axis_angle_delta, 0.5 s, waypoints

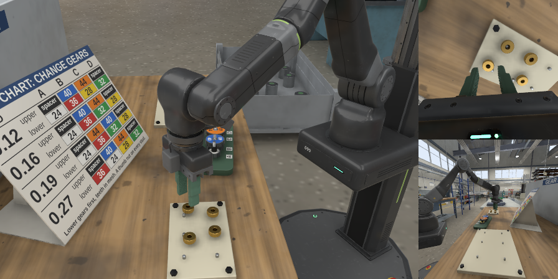R 674 93 59, 0 0 -100, -10 99 0, 34. Camera 924 622 529, -43 -75 -50, -87 49 0

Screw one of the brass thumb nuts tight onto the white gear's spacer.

position: 0.1 -0.1 -3.0; rotation: 0.50 -0.02 -0.87 0.2
